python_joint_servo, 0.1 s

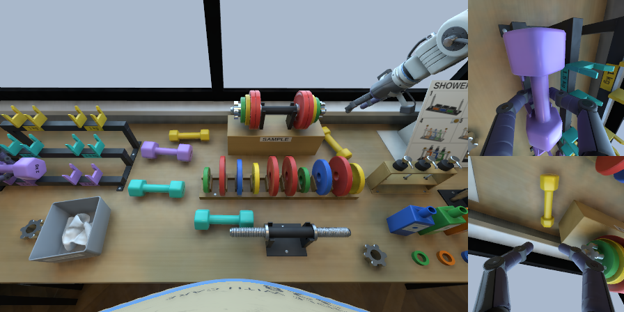R joints 106 36 -123 54 -51 23 8, 601 -393 199, 39 14 -91, -34 94 0, 41, tips 0 -29 146, 0 29 147. L joints 80 63 -119 26 -31 46 -98, 442 703 95, 50 -9 -86, 87 -1 50, 13, tips 0 9 142, 0 -20 149. Torso joints 535. Base. Head 0 52. Camera 97 5 597, 61 0 -79, 0 -100 0
right.servo_j([1.854, 0.623, -2.148, 0.940, -0.891, 0.400, 0.139])
right.gripper.move(0.041)
right.move_thumb(0.000, -0.029, 0.146)
right.move_index(0.000, 0.029, 0.147)
left.servo_j([1.400, 1.097, -2.082, 0.451, -0.539, 0.802, -1.714])
left.gripper.move(0.013)
left.move_thumb(0.000, 0.009, 0.142)
left.move_index(0.000, -0.020, 0.149)
torso.move(0.535)
base.move(0.000, 0.000, 0.000)
head.move(0.000, 0.908)

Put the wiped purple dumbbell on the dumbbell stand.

right.servo_j([1.852, 0.622, -2.149, 0.938, -0.890, 0.401, 0.138])
right.gripper.move(0.042)
right.move_thumb(0.000, -0.030, 0.146)
left.servo_j([1.337, 1.066, -2.084, 0.390, -0.477, 0.839, -1.669])
left.gripper.move(0.000)
left.move_thumb(0.000, -0.013, 0.128)
left.move_index(0.000, 0.028, 0.116)
